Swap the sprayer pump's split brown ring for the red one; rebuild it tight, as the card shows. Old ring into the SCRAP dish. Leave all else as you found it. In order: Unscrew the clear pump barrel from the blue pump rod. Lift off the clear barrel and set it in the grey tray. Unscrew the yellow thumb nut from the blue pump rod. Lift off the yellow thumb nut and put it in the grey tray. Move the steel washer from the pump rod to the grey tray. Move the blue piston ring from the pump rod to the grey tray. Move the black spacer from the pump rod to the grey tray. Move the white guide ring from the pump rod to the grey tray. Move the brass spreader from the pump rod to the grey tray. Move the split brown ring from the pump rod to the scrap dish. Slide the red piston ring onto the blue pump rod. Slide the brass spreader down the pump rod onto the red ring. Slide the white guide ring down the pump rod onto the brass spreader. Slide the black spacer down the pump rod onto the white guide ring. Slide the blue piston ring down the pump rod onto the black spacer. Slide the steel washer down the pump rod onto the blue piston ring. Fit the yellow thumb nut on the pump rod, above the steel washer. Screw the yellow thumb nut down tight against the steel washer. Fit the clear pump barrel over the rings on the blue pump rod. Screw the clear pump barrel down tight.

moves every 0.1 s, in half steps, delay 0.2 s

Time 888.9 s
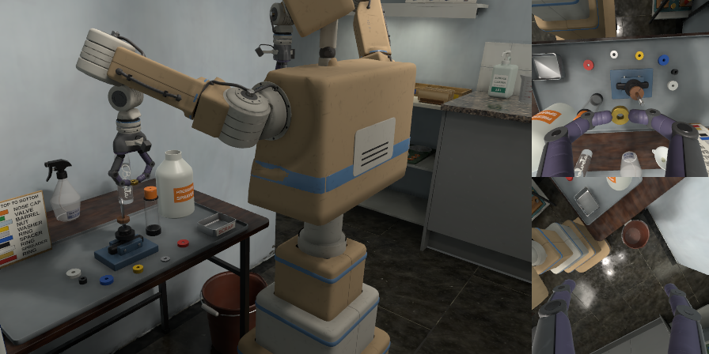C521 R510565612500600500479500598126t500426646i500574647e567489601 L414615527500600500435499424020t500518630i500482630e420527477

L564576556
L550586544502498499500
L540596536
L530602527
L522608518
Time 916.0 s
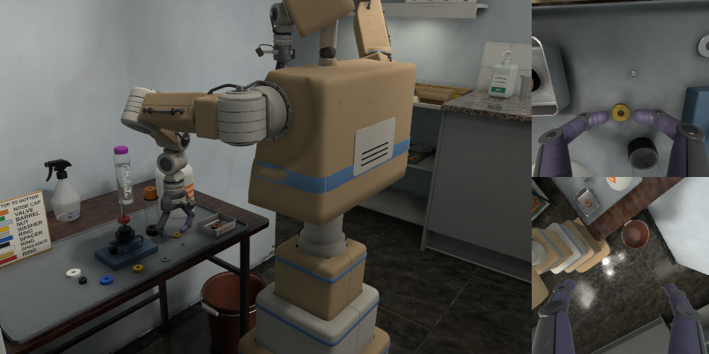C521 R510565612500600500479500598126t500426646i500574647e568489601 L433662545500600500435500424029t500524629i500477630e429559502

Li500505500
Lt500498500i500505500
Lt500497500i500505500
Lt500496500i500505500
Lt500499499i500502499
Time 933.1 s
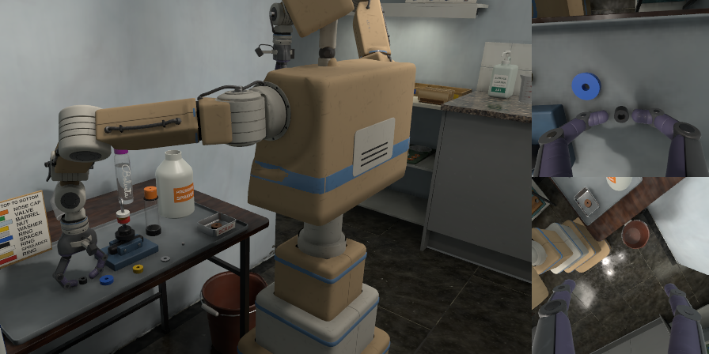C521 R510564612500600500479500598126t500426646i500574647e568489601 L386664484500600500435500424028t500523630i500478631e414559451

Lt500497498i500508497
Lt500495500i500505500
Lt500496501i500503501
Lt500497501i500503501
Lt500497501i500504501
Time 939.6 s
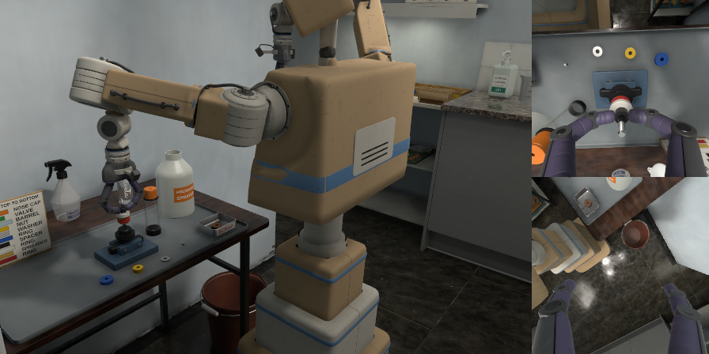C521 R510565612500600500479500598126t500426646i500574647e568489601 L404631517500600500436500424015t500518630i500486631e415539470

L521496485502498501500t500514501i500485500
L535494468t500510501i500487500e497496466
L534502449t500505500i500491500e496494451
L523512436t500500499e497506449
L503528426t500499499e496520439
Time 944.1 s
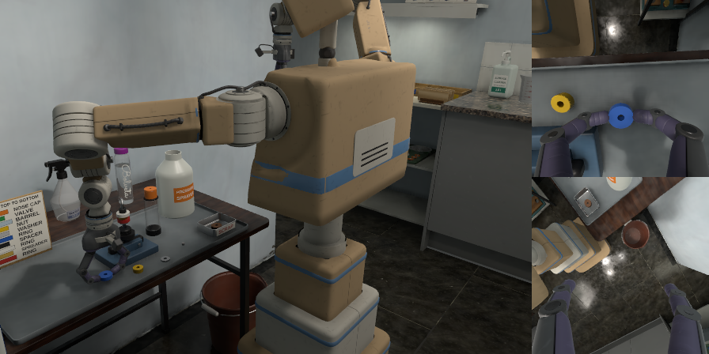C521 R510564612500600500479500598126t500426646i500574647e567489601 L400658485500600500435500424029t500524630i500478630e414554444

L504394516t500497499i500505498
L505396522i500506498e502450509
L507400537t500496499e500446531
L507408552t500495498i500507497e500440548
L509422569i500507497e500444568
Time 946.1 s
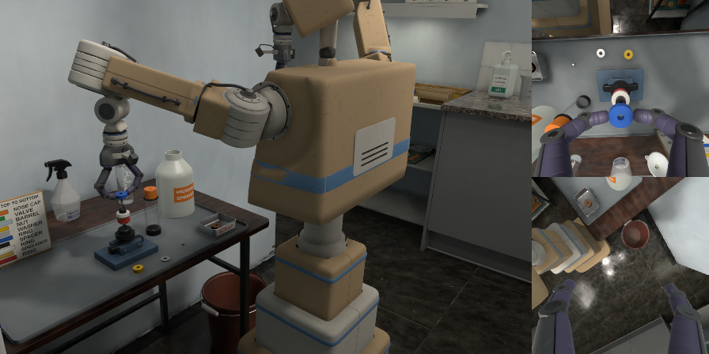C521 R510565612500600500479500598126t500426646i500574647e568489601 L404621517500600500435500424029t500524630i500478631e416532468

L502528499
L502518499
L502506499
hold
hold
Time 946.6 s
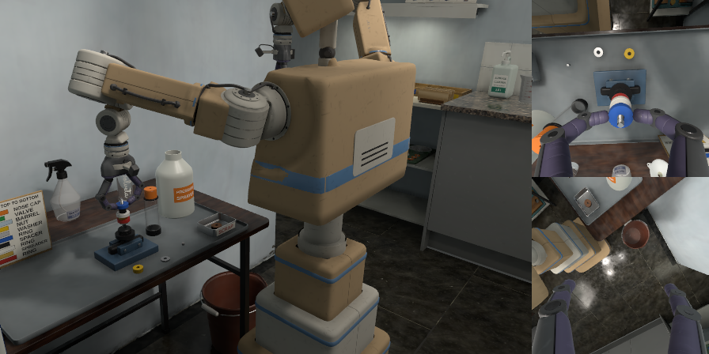C521 R510565612500600500479500598126t500426646i500574647e568489601 L404628517500600500435500424029t500524630i500478631e416536469

L502498499500498500500t500499499i500502499
Lt500499500i500501500
Lt500502500i500498500
L505496497500498500500t500504500i500496500
L519494484t500505500i500495500
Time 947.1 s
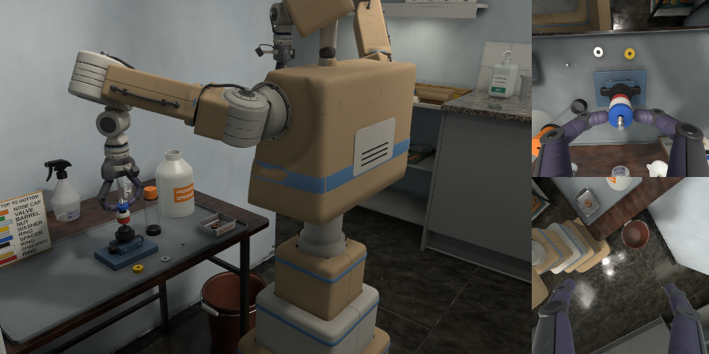C521 R510565612500600500479500598126t500426646i500574647e568489601 L404628517500600500436500423030t500524630i500477631e416536469

L539494471
L561508467e497500472
L576528471
L583554483
L582574497t500499500
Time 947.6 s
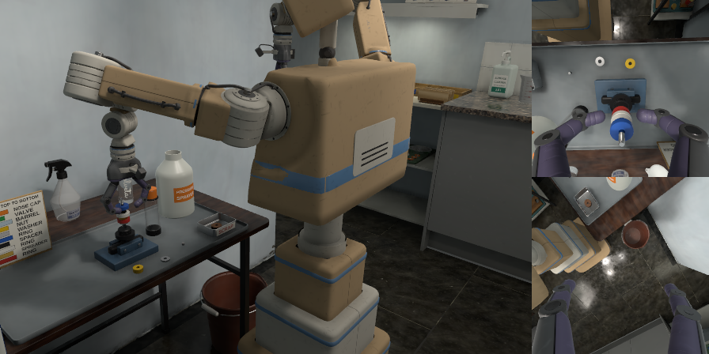C521 R510564612500600500479500598126t500426646i500574647e568489601 L413629512499600500436500423040t500529630i500472631e415536463

L571588505498502499500
L558592507
L538578506
L520558501e502538517
L508528500e502518509
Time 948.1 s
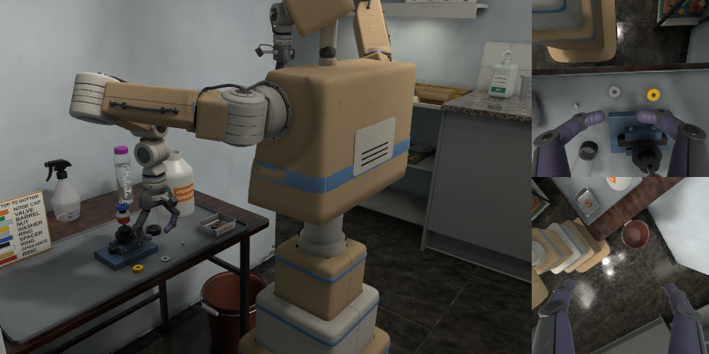C521 R510565612500600500479500598126t500426646i500574647e567489601 L430650511500600499436499423040t500529630i500472631e414551472

L502508499502502501500e501502504
Le500498500
hold
L502500501t500498500i500501500
L502520501t500497499i500504499
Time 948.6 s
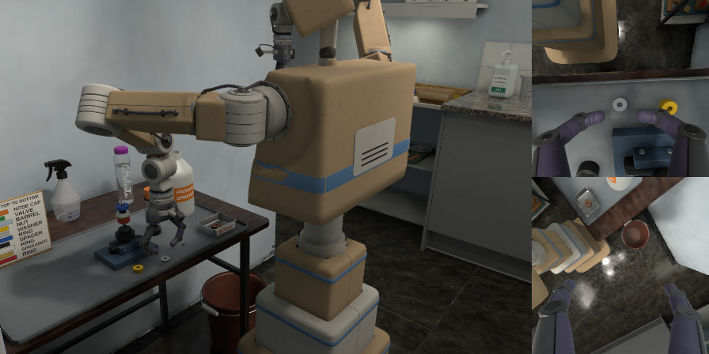C521 R510565612500600500479500598126t500426646i500574647e568489601 L431656511500600500435500424040t500529630i500472631e415553472

L502540499t500496500i500504500
L501538498t500498499i500503499
L501522498t500499500i500501500
L502508499t500500499i500503499
Lt500502500i500500501
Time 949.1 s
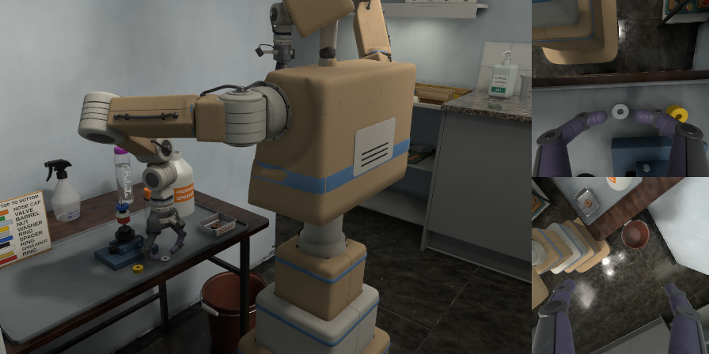C521 R510565612500600500479500598126t500426646i500574647e568489601 L431662512500600500435500424032t500525630i500476630e415558474

Lt500500501
Lt500499501
Lt500495500i500505500
Lt500495500
Lt500496500i500506500
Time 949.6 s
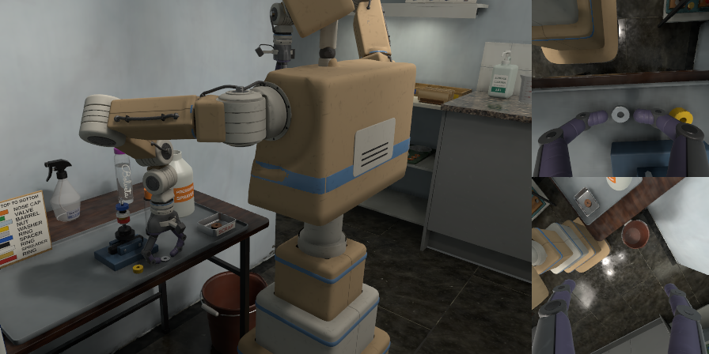C521 R510565612500600500479500598126t500426646i500574647e568489601 L431663512500600500435500424030t500524630i500477631e415558474

Lt500497500i500505500
Lt500498500i500505500
Lt500497500i500505500
Lt500501499i500501499
Lt500499499i500504498
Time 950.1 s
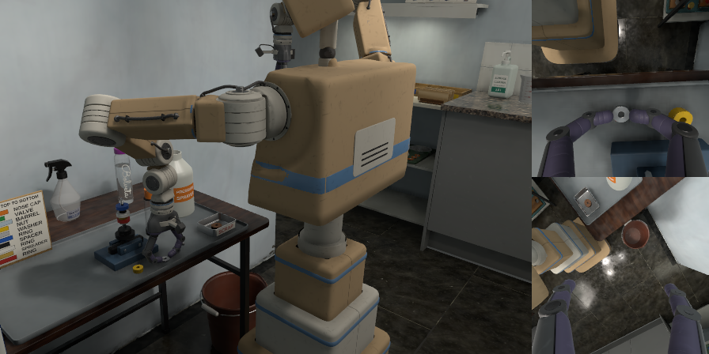C521 R510565612500600500479500598126t500426646i500574647e567489601 L431663512500600500435500424019t500519631i500484631e415558474

Lt500498498i500505497
hold
Lt500496499i500506498
hold
Lt500497499i500504499
hold
L500496500
L500492500501500498500
L501482498
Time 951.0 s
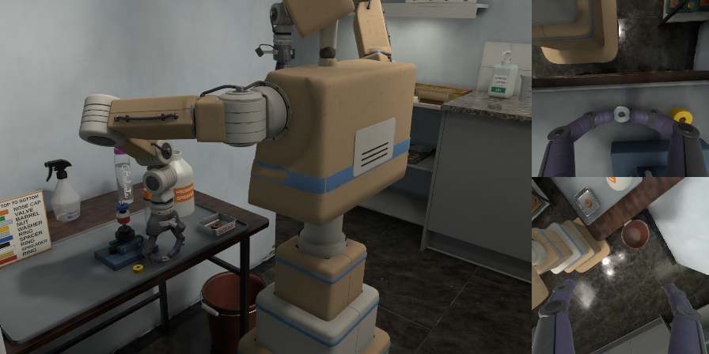C521 R510565612500600500479500598126t500426646i500574647e567489601 L431663512500600500435500424019t500520630i500484631e415558474

L502472499
L502456499
L500436500
L496410501e497438487
L493392502e502424486
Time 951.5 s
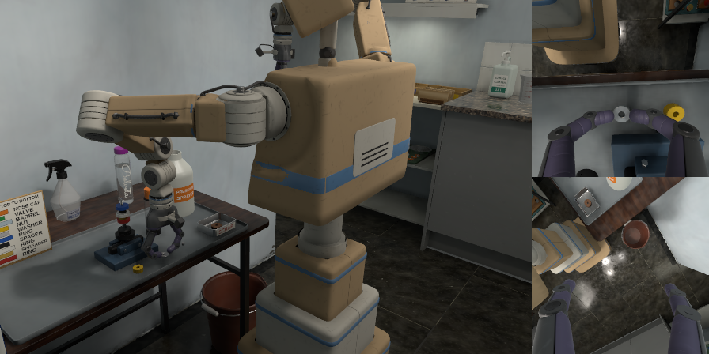C521 R510565612500600500479500598126t500426646i500574647e568489601 L431656512501600500435501424019t500520630i500484631e414552471

L484382504i500505497
L474388503t500496498i500506497
L454394508
L435408512
L415430517i500507497
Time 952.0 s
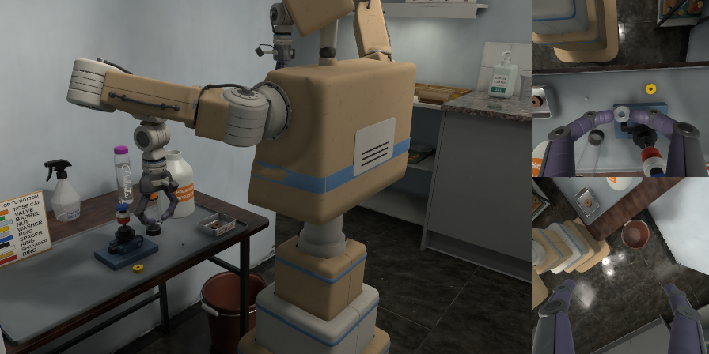C521 R510565612500600500479500598126t500426646i500574647e567489601 L427630512500600501435501424019t500520630i500484631e415535465

L408454519
L419478516
L439490511e505494526
L470498504
Li500506497
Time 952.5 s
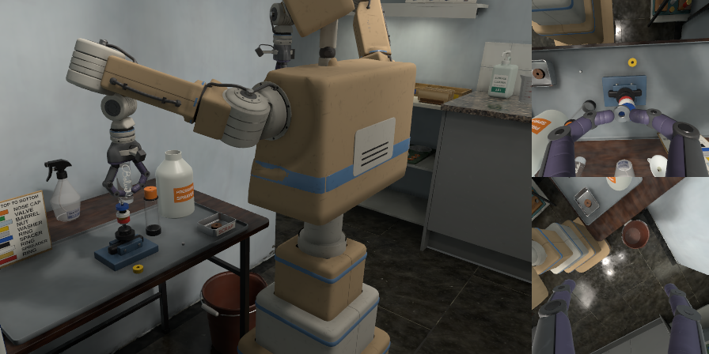C521 R510565612500600500479500598126t500426646i500574647e567489601 L406617517502600500435501424019t500520630i500485631e417530468

L502498499t500497499i500504498
hold
L502498501
L504506501
L506512500
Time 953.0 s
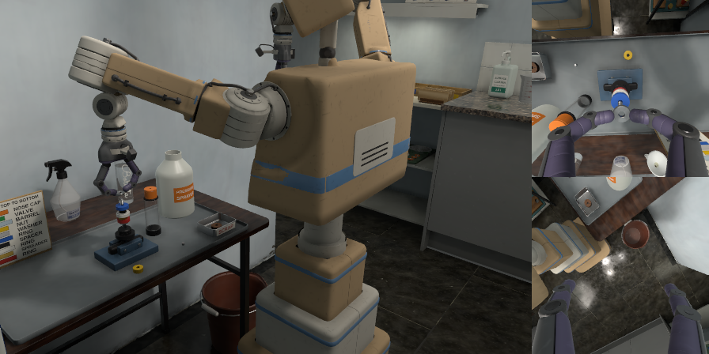C521 R510564612500600500479500598126t500426646i500574647e568489601 L404617517501600500435501424019t500520631i500485631e417529468

L506516500
L504516499
L502516499
L502516499
L502514499
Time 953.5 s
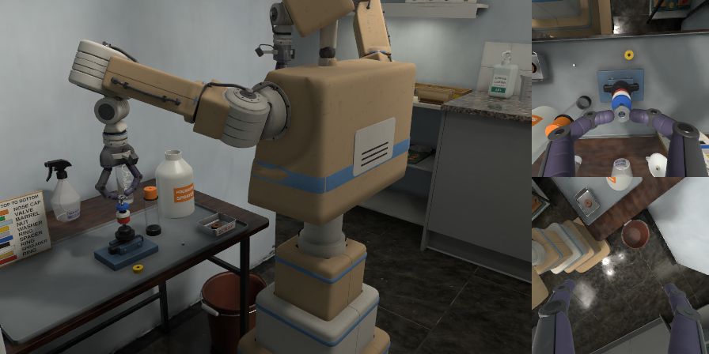C521 R510565612500600500479500598126t500426646i500574647e568489601 L404621518501600500435500424019t500520631i500485631e417532469

L502514499
hold
hold
L502496501
hold
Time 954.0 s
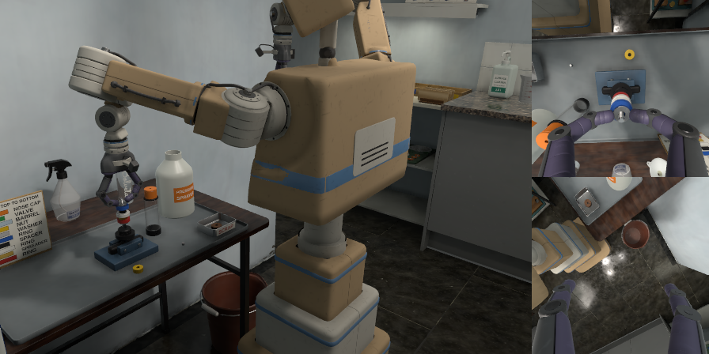C521 R510565612500600500479500598126t500426646i500574647e568489601 L404625517501600500435500424019t500520631i500484631e416534469

Lt500498499i500503499
L502498499499498502500t500499500i500501500
Lt500501500i500499500
Lt500504500i500497500
L505496497t500506500i500494500
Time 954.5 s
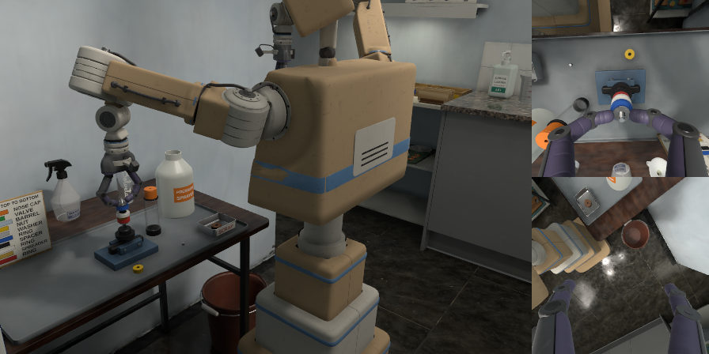C521 R510565612500600500479500598126t500426646i500574647e568489601 L404625518500600500436500423019t500520631i500484632e416534469

L521494485i500491500
L537496469500496500500t500502499i500493499
L548512451500486500500i500496499
L549534441500474500500
L541564439501468498500e491538456
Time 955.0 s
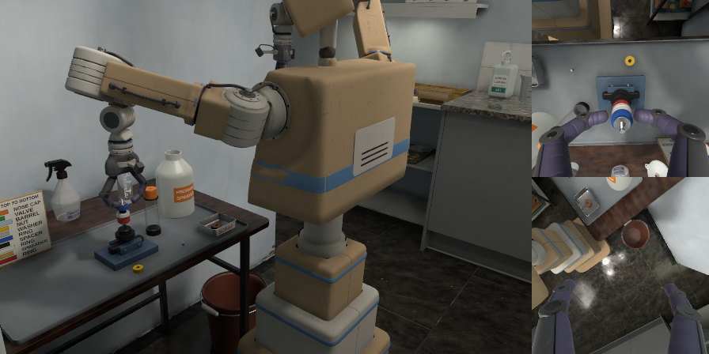C521 R510565612500600500479500598126t500426646i500574647e568489601 L410626512499600500439500421033t500525630i500476631e415534463

L530586444501466498500
L519600453500468500500
L512600464500468500500
L508582477500466500500
L505556489500468500500
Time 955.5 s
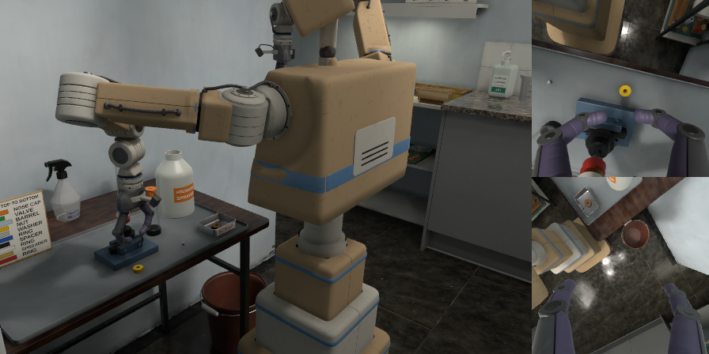C521 R510565612500600500479500598126t500426646i500574647e567489602 L416648499500600500464500407033t500525630i500475631e413548455

L503528495501480502500
L502510499
L502498499500500500500
L502496501
hold
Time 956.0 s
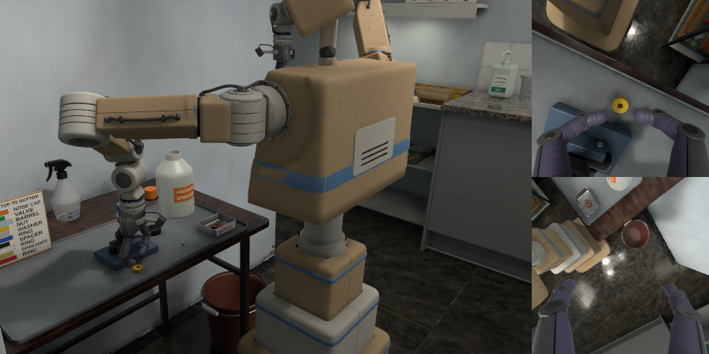C521 R510564612500600500479500598126t500426646i500574647e567489601 L417656497500600500478500402033t500525630i500475631e413553455

hold
hold
hold
L504496501
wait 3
L502524501
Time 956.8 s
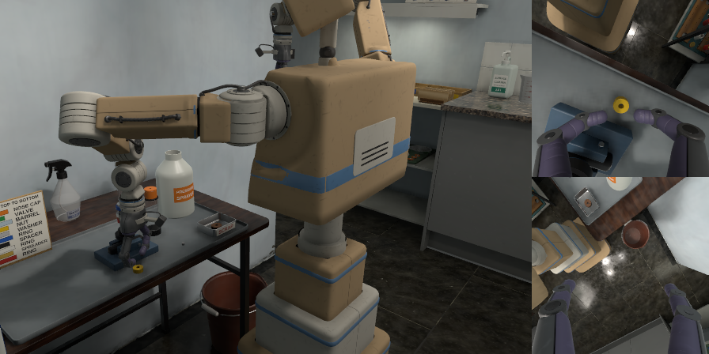C521 R510565612500600500479500598126t500426646i500574647e567489601 L417656498500600500478500402033t500525630i500475631e413553455

L502548501
L502544499
L502522499
hold
hold
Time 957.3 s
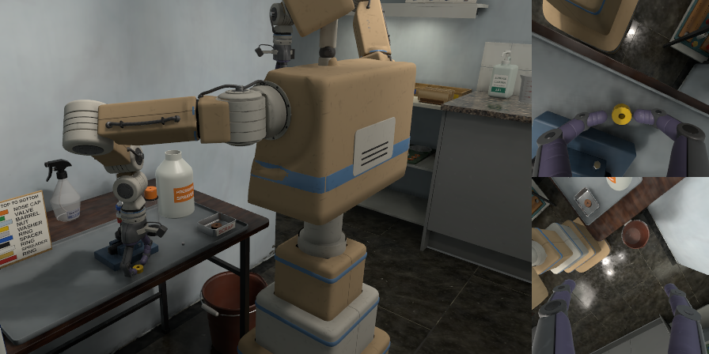C521 R510565612500600500479500598126t500426646i500574647e567489601 L417664498500600500478500403033t500525630i500475631e413558457

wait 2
Lt500494500i500505500
hold
Lt500495500i500505500
Li500505500
Lt500503500i500501500
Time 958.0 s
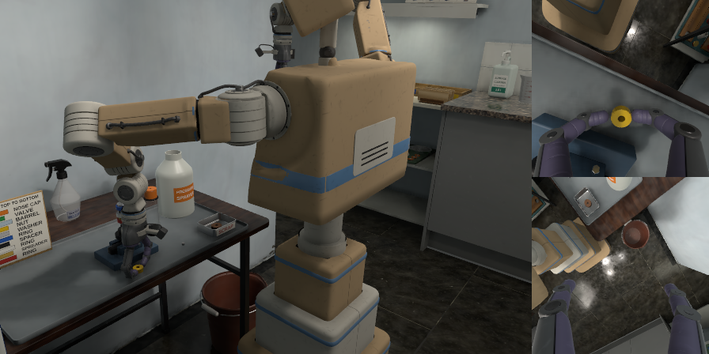C521 R510565612500600500479500598126t500426646i500574647e567489601 L417664498500600500478500402024t500520630i500479630e413558457

L502498501t500501499i500503498
Lt500498498i500505497
L502500501t500496498i500507496
Li500506498
L502500499t500495499i500507498
hold
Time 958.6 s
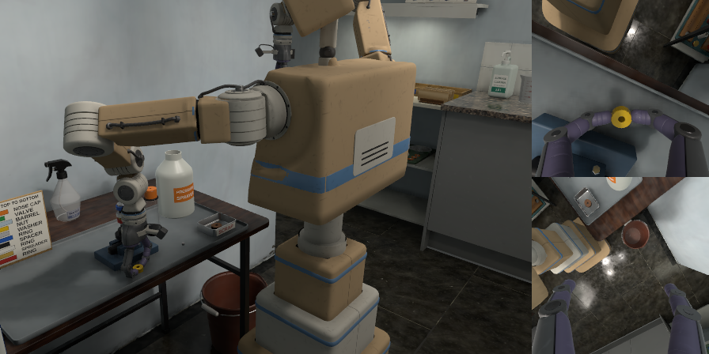C521 R510565612500600500479500598126t500426646i500574647e567489601 L417664498500600500478500402021t500521629i500483629e413559457

hold
hold
Li500508497
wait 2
L502486499502500501500
L502470499502496501500
L500450500500474500500
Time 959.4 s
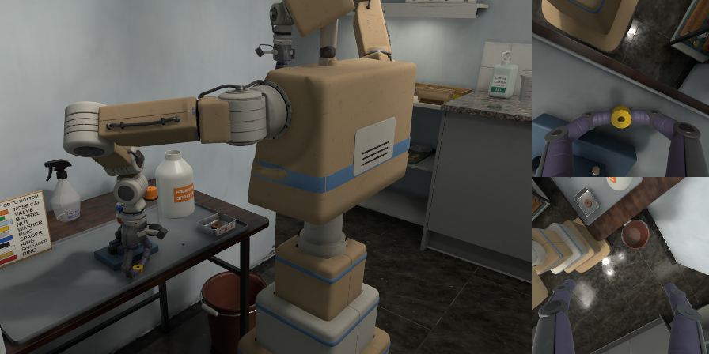C521 R510565612500600500479500598126t500426646i500574647e567489601 L417664498500600500478500403020t500520630i500483630e413558457

L499430502500452500500
L498406506500440500500
L495386509500436500500
L491380516498436499500e503434503
L486382523498438499500e507418514
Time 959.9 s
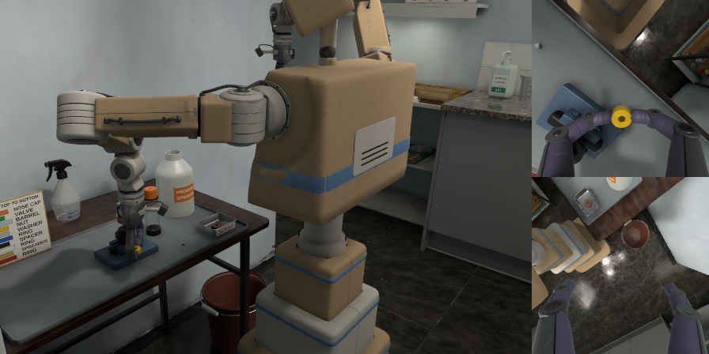C521 R510564612500600500479500598126t500426646i500574647e567489601 L416644499500600501517501401020t500520630i500483630e413549451

L478384536498436499500e512408532
L472394544498438499500e515418543
L462418558498438499500e516436562
L456448565500438500500
L462484558500436500500
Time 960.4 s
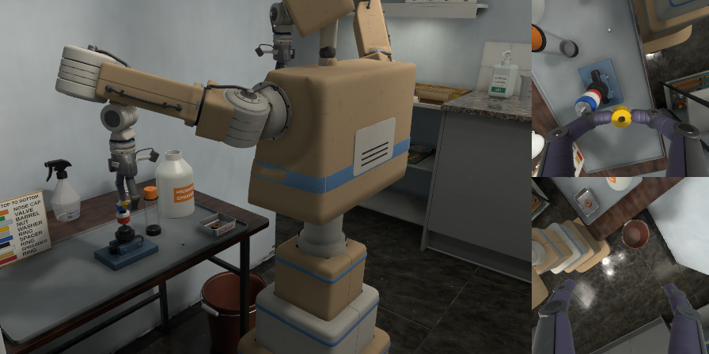C521 R510564612500600500479500598126t500426646i500574647e567489601 L410618508500600500566500425020t500520630i500483630e416529459

L476512535500442500500
L490518516499462502500
L499506504501484502500
hold
Lt500495498i500507498
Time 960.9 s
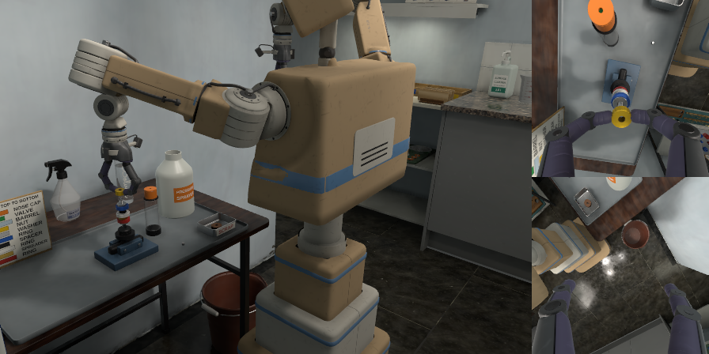C521 R510565612500600500479500598126t500426646i500574647e568489601 L404618517500600500590500457020t500520630i500483630e417531468

L501500498
L500506500500502500500
L501512502
L503516503
L502516501
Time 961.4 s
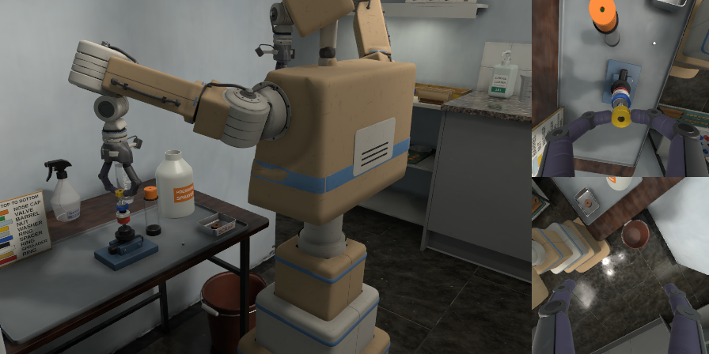C521 R510565612500600500479500598126t500426646i500574647e568489601 L403620518500600500590500456020t500520630i500483631e417532469

L502514499
L502512499
L502506499
hold
hold
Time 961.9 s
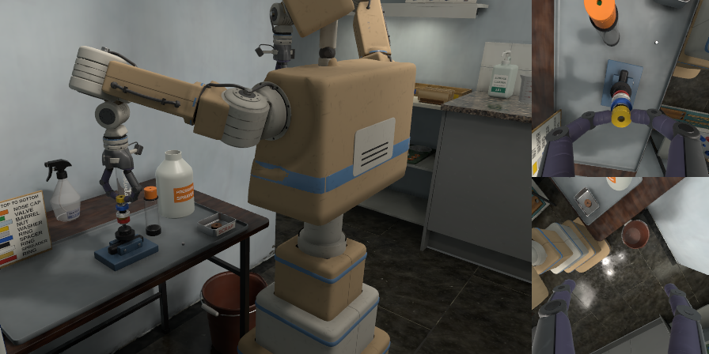C521 R510565612500600500479500598126t500426646i500574647e568489601 L403624518500600500590500456020t500520630i500483631e416534469

L502498499500548500500t500493497i500510495
L504498499500596500500t500492496i500511494e506484510
L504498499500622500500t500491496i500512494
L504498499500624500500
L505498497500620500500
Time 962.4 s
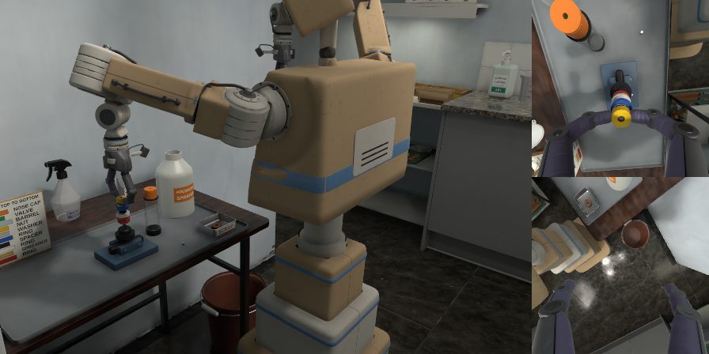C521 R510564612500600500479500598126t500426646i500574647e568489601 L404624518500600500554500416020t500519630i500483630e417531470

L503498497500622500500e501498502
L503496497500622500500e498506499
L503496497500622500500
L503498497500624500500e499504504
L503498497500624500500
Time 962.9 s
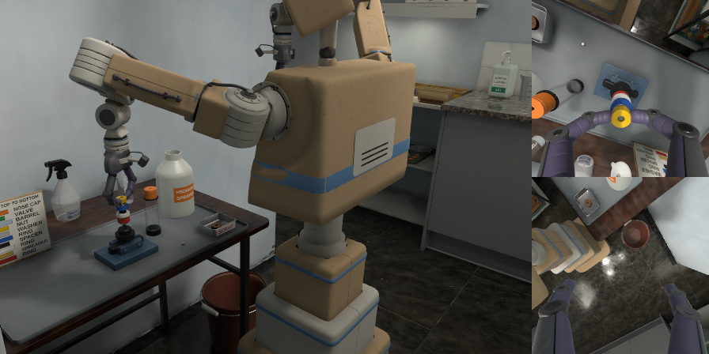C521 R510565612500600500479500598126t500426646i500574647e568489601 L404624517500600500453500412020t500519630i500483630e417530469

L501498496500624500500e499506504
L501498496500624500500
L501498496500624500500e500504506
L501498498500622500500
L501498498500622500500e498508506
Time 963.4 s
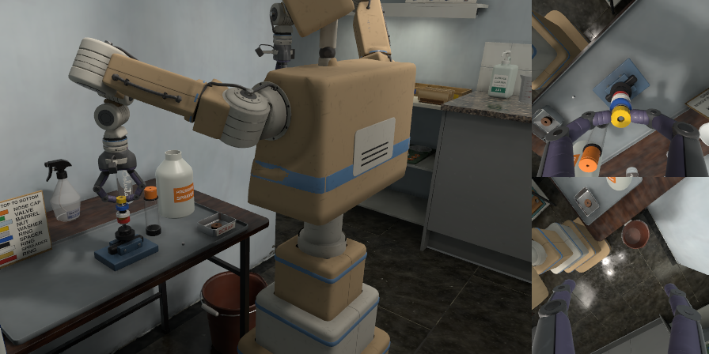C521 R510565612500600500479500598126t500426646i500574647e568489601 L404624517501600500400501501020t500519630i500483630e417530469

L501498498500622500500
L501498498500624500500e499504504
L501498498500624500500
L501498498502622501500e499506504
L501498498502622501500
